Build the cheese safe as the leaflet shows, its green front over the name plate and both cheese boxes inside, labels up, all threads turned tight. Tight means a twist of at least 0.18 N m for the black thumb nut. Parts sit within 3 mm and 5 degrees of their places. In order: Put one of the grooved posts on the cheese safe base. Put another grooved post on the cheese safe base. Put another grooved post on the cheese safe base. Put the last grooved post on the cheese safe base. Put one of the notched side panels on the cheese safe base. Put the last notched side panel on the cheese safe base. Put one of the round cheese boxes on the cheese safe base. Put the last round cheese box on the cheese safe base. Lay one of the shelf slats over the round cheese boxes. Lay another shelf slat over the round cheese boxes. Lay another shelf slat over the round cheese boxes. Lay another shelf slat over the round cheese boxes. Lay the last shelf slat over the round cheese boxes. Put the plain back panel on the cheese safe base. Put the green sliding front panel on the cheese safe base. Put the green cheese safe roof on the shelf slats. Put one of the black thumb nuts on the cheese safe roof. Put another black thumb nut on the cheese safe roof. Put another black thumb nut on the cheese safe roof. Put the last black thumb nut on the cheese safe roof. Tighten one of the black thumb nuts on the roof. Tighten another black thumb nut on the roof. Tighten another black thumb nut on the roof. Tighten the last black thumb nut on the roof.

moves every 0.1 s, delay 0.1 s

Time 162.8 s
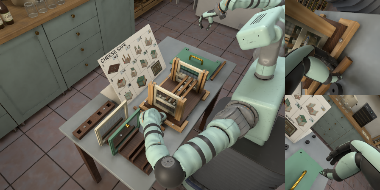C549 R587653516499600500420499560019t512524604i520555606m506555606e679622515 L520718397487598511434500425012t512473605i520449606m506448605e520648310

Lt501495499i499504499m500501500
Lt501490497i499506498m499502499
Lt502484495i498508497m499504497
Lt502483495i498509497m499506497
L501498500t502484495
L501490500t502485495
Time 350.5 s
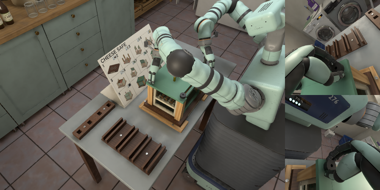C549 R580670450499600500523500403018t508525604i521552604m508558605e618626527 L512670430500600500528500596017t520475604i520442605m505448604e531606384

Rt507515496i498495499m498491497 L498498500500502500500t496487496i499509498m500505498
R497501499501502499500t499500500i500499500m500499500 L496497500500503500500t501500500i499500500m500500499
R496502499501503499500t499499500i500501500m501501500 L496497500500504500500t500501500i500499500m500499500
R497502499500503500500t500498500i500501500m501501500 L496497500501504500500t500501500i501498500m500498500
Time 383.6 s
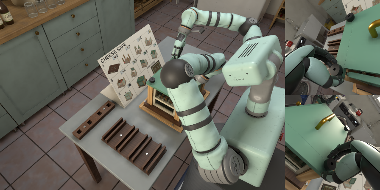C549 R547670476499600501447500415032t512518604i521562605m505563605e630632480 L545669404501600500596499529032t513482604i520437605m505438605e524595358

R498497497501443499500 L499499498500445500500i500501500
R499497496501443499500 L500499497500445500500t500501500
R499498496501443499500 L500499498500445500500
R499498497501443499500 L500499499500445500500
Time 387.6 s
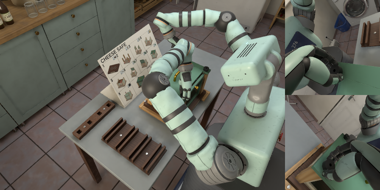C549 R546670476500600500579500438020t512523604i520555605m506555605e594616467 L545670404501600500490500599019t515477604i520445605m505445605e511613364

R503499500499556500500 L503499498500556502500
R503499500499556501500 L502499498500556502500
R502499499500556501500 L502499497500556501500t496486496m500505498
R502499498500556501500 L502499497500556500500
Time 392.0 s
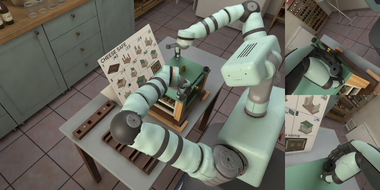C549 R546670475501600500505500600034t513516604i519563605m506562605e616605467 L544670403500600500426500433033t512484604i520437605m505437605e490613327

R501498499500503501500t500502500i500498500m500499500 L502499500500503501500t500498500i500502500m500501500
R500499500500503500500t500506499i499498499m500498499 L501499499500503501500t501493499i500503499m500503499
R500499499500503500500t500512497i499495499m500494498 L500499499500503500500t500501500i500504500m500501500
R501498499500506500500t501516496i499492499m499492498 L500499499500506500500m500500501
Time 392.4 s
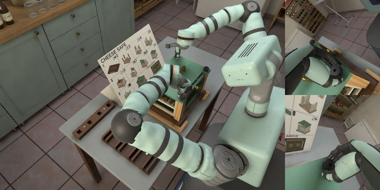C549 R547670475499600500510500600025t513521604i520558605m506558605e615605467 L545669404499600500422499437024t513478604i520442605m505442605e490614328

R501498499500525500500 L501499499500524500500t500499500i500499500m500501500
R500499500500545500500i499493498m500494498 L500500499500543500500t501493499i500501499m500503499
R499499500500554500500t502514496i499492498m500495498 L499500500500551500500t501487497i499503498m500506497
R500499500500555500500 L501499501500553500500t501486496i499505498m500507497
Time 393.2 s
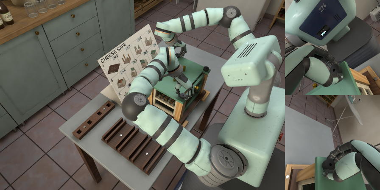C549 R546670475499600500599501515020t511524604i520556605m505555604e595608462 L544670404500600500416500554019t514476604i520445605m506443605e495622351

R501499500500555500500 L503499500500553501500i499505498
R502499500500555501500 L503499499500553501500
R502499500500555501500 L503499499499553501500
R503499500499555500500t504514496 L503498499500553502500
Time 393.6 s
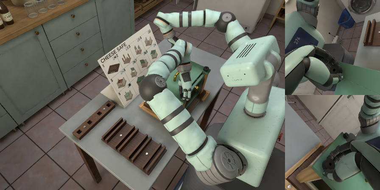C549 R546670476499600501577501436019t512524604i520557605m505555604e595617467 L545670404501600501480500598019t515477604i520445604m506444605e509615364

R503499500499556501500 L503498498500553501500
R503499499500556501500 L502499497500553501500t497487496m499506498
R503499499500556501500 L502499497500553501500
R502499499500556501500 L501498497500553501500
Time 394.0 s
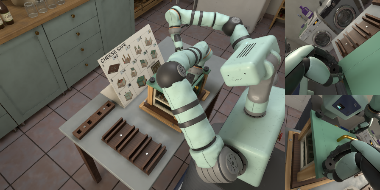C549 R547670476500600501504501400019t512524604i520557605m505555604e610629477 L545670404500600500557500582019t515476604i520444604m505444605e522604366

R502499499499557502500 L501498497500553501500
R502499498500556502500 L501499497500553501500
R501499498500556501500 L501498497500553500500t496487496i499506499
R501499497499552501500t505514496i498491497m500495499 L500498496500549500500
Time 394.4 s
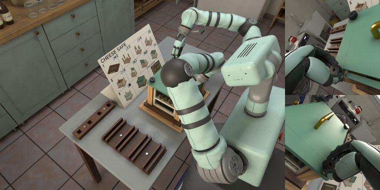C549 R547670476501600501428501431019t512524604i520557605m505555604e630632480 L545670404499600499599501516019t515476604i520444604m505443605e524596360

R501499497500532502500 L500499496501531500500
R501499498500512502500 L500499497
R501499498500502501500 L500499497500502500500
Lt496488496m500507497
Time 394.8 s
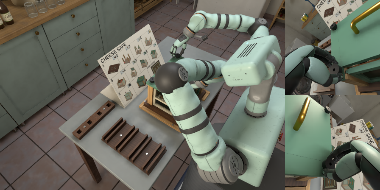C549 R547670476499600500406499465019t513524604i519557605m505555604e640631479 L546670404499600500598500479019t514476604i520444605m505443605e520594353

Rt503510497i499493498m500496499 Lt497491498i499505499m500506498
R500498497501500500500t501504500i500498500m500499500 L499498496t499497499i500502499m500502499
R500498497501501500500t500499500i500501500m500501500 L498498496501502500500t500501500i500499500m500499500
R500498497501502500500t500499500i500501500 L498498496501503500500t500501500
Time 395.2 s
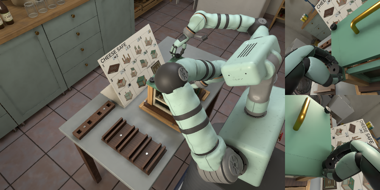C549 R547670476499600500406499465021t513523604i519558605m505555605e640631479 L545670404499600500598501478021t514477604i520444605m505443605e520594353

R501498497501498500500t500498500i500502500m500502500 L499498497500498500500t500501500i500498500m500498500
R501498498501478500500t500498500i500502500m500503500 L499499498500478500500t499502500i500497500m500497500
R500499500500455499500t501496500i500504500m500504500 L499499499501457500500t499503500i500496500m500496500
R500499500500445499500m500503500 L500499500501448500500t499503499
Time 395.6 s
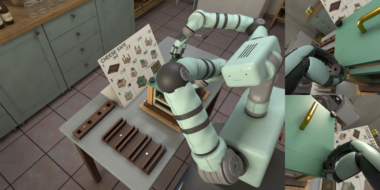C549 R547670475500600501416501445026t513521604i519560605m505559605e639632479 L545670403500600500600500500026t515479604i520441605m505440605e521594354

R499499499500443500500t500497500i500501500 L500499500500446500500t499503500
R498498498500443500500t500498500 L500499499500446500500
R499498497501443499500m501501500 L500499498500447500500t499502501i500499500
R499498497501443499500t500498500 L500499498500447500500
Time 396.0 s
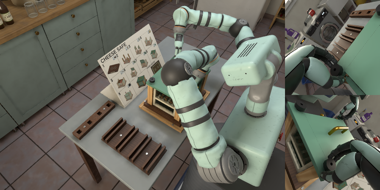C549 R547670476499600500488500401032t513518604i519562605m505561605e619633480 L545670404500600500568500574032t514483604i520438605m505438605e525599363

R499497497501443499500i500501500 L500499498500447500500t499501500
R499497497501443499500m500501500 L499499498501447500500
R500497497502443499500 L499499498501447500500e463531494
R500497498502443499500 L499499498500446500500
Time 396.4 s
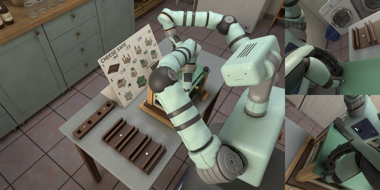C549 R546670476499600499568500426034t513516604i519562605m505562605e600624473 L545670404500600500492500600033t513484604i520438605m505438605e516608365

R501498498502443499500 L500499498500446500500
R502498498502443499500 L500500498501447500500
R502498499502443499500 L500500498501447500500
R502498499501443500500 L501499498501446499500e470511462
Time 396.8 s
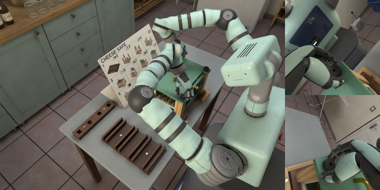C549 R546670475499600500600501504034t513516604i519563605m505563605e593612464 L544670404499600500422499563033t513484604i520438605m505438605e500621357

R502498498501443500500 L501498498501445499500
R501498498501444500500 L501498498501446500500
R501497499501444500500 L501498498501446500500
R502498499500444500500 L501498499502446500500
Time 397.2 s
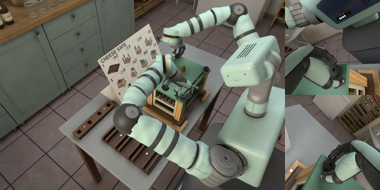C549 R546670475499600501561500579034t513516604i519563605m505563605e602606463 L544670403499600499401499485033t513484604i520438605m505438605e490623341

R502498499500448500500 L502498499502450500500
R502499499500468500500 L502498499502470499500
R501499500 L502498499502490500500
R499499500500499500500
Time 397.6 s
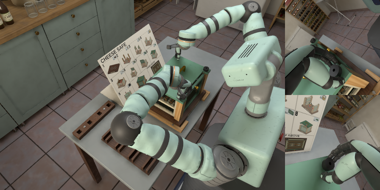C549 R547670475500600501504499600034t513516604i519563605m505563605e616605467 L545670403500600500426500433033t513484604i520438605m505438605e489615327

L499499499
hold
hold
R502498500499502501500t500505500i501495500m500495500 L502498499500501500500t500495500i500505500m500505500
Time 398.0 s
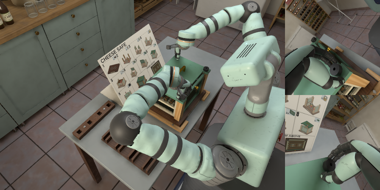C549 R546670475500600501504499600034t513516604i519563605m505563605e616605468 L544670403500600500426500432033t513484604i520438605m505438605e489614327

R502499501499504501500t500511500i501489500m500489500 L502499500500503500500t500489500i500511500m500510500
R501499500499504500500t500503500i500499500m500499500 L501500500500503500500t500496500i499501500m500502500
R500499499500503500500t500508498i499497499m500498499 L500499500500503500500t500492498i499502499m500503498
R500499499500503500500t501513496i499496498m500497498 L500499499500503500500t501489497i499503499m500504498
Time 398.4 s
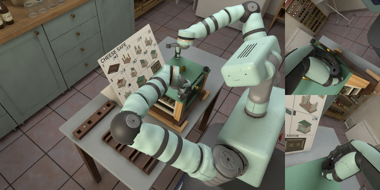C549 R547670475499600499509501600024t513521605i520558605m505558605e616606468 L545670403500600500424500435023t513478604i520443605m505442605e489615328

R501499499500507500500t501515496i499494498m500494498 L501499499500506500500m500505498
R501498500500524500500i499493498m500494498 L501499499500525500500t500489497i499506499m500507498
R501498500500543500500i499493499 L501499500500545500500t500489497i499506498m500508498
R500499500500552499500 L500499500500554500500t500488497i499507499
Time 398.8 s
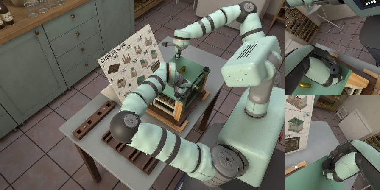C549 R547670475499600499527501596021t513524604i520557605m506557604e612605466 L545670403499600500413499450020t514476604i520444605m505443605e488619331

R500499500500554499500m499494498 L501499500500555500500
R501498499500554500500t503513496 L502499500500556500500t499487496i499506498
R501499499500554500500 L502499500500556500500
R501499500500553500500 L503499500500555501500
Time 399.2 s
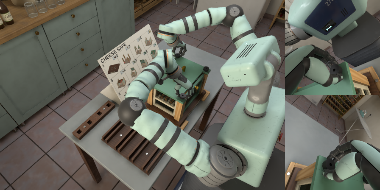C549 R546670475499600499593501538021t512524604i520557605m505557604e598607462 L544670404500600501408500540019t514476604i519444605m505444605e493624348

R501499500500553500500 L503499500500556501500
R502499499500553500500e496524513 L503499499500556501500
R502499499499553500500 L503499499500555502500
R502499500499553500500e511523518 L503499499500555502500
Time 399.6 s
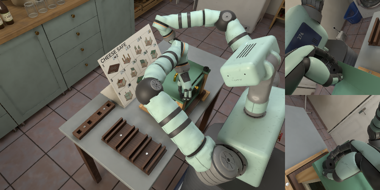C549 R546670475499600500595501467021t513524604i520557605m505557604e594614465 L544670404501600501459500591019t514476604i519444604m505444605e506617362

R502499500500554500500 L502499498500556501500
R503499499500554500500 L502499498500556501500
R503499499500554500500 L502499498500556502500
R502499499500554501500 L501499497501556501500t497487496i500506499
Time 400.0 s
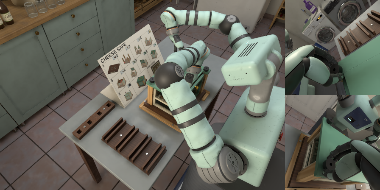C549 R547670476500600500531500405020t512524604i520557605m505557604e603625474 L545670404501600500550500587019t515476604i520444604m506444605e521605366

R501499498500554501500 L501499497501556501500
R501499498500554501500 L501499497501556501500
R501499498500554501500 L500499497501556500500
R501499498500554501500 L500499497500556500500
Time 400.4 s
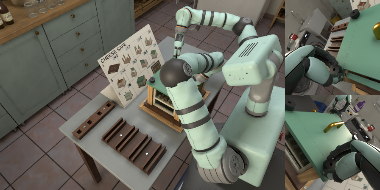C549 R547670476501600500452500412020t512524604i520557605m505557604e623631480 L545670404500600500598500520019t514476604i520444605m506443605e524596360

R501499498500551502500 L500499497500552500500
R501498498500531502500 L500499497501532500500
R500498498 L500499497501512500500
R500499498501501501500 L500499498
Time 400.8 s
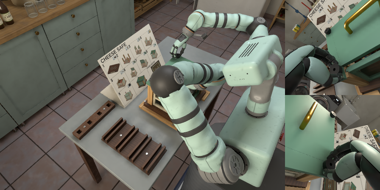C549 R547670476500600499411499454020t512524604i520557605m505557604e638630479 L545670404500600500592500461019t514476604i521444605m506443605e517594351

Rt502508498i499495498m501496499
hold
Rt501507499i499496499m500496499 Lt498491498i499505499m500506498
R500498498501501500500t500503500i500498500m499499500 L500498498t499497499i500502499m500502499
R500498498501502500500t500500499i500500501m499500500 L499498497501502500500t500501500i500499500m500499500
